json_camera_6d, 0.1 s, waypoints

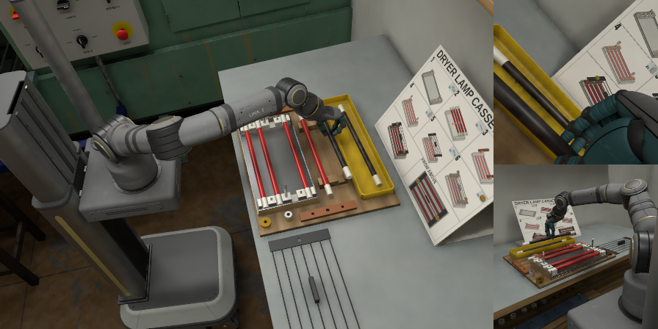R 232 -92 1205, 12 61 78, 98 -22 2, 11, tips 12 27 104, 20 50 106, 5 51 105. Base. Camera 1009, -13 -62 -78
{"arm": {"position": [0.232, -0.092, 1.205], "rotation": [-0.180, -0.759, 0.625, 0.976, -0.218, 0.016], "gripper": 0.011, "thumb": [0.012, 0.027, 0.104], "index": [0.020, 0.050, 0.106], "middle": [0.005, 0.051, 0.105]}, "base": [0.000, 0.000, 0.000]}

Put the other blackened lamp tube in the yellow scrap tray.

{"arm": {"position": [0.294, -0.091, 1.224], "rotation": [-0.177, -0.756, 0.630, 0.975, -0.222, 0.007], "gripper": 0.000, "thumb": [0.014, 0.041, 0.100], "index": [0.018, 0.042, 0.103], "middle": [0.005, 0.044, 0.102]}, "base": [0.000, 0.000, 0.000]}
